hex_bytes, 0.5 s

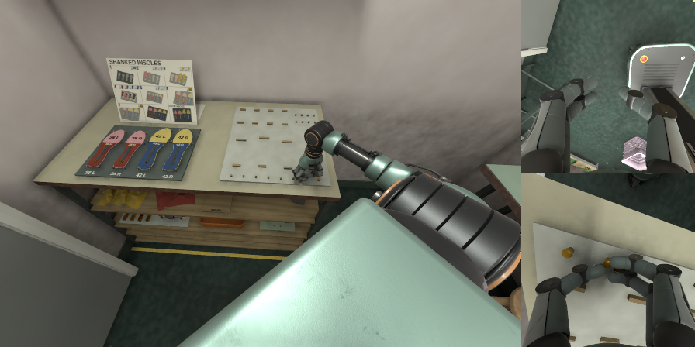R 186 654 487, 0 100 0, -96 0 -28, 4, tips 0 -13 130, 12 11 131, -12 7 131. L -327 738 -120, -9 99 -10, 86 12 49, 30, tips 0 24 145, 12 -23 147, -12 -23 147. Base. Head -36 52. Camera 1512, 0 79 61, 100 0 0

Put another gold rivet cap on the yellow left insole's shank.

8007FB785800800800FE880082F7ED8007E27F980080C7FA800800800800800800C32800800800800800800800800800800800800800800
